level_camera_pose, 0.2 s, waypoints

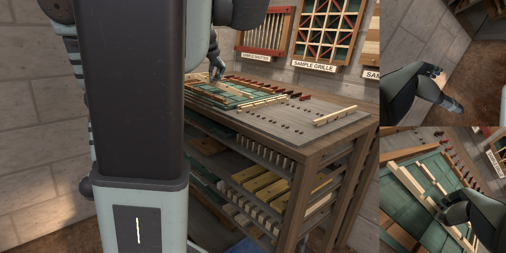R 113 236 1072, -17 98 -11, 79 20 58, 6, tips 13 29 104, 20 47 105, 5 47 105, -8 36 46. L -334 660 733, -3 100 7, 34 7 -94, 81, tips 13 10 103, 18 -89 104, 3 -89 105, -11 -90 102. Base. Camera 1150, 1 40 92, 100 -3 0
R528559518483598489579520558006t500500500i500500500m500500500r500500500 L416665433497600507534507406081t500500500i500500500m500500500r500500500 B500500500

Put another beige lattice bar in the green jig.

R528563518483598490579520558000t501511496i499494498m499494497 L416665433497600507534508406081
